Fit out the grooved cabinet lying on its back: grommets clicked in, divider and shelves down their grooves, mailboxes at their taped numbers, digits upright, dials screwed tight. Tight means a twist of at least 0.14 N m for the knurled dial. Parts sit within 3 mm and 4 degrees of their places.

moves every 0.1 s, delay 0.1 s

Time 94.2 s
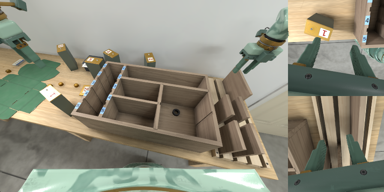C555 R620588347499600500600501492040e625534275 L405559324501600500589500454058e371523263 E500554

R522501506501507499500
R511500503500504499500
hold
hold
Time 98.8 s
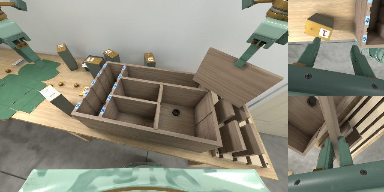C555 R577557320501600501570499571012e627520269 L405559324501600500589500454058e371523263 E500554

R451500475499475500500
R451500476500475500500
R453500477500476501500
R457501478500476501500
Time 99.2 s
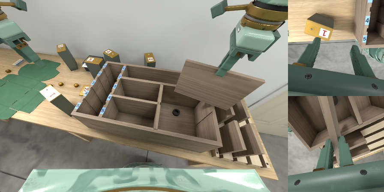C555 R554557309500600501536499593012e619518279 L405559324501600500589500454058e371523263 E500554

R468506483499482500500
R481514490499491500500
R491515495
R497507498
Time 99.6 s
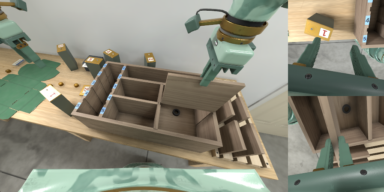C555 R545561304501600500520500598012e614518285 L405559324501600500589500454058e371523263 E500554

hold
hold
hold
R500502497501500503500
R500504495502500504500
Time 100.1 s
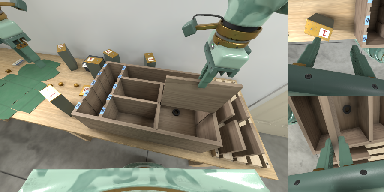C555 R545562304501600500520500598012e613519285 L405559324501600500589500454058e371523263 E500554

R500507495
R501510497
R501510499
R501509499
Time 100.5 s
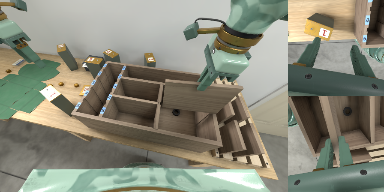C555 R545564303499600502519498598012e615521285 L405559324501600500589500454058e371523263 E500554

hold
R502504499
hold
hold
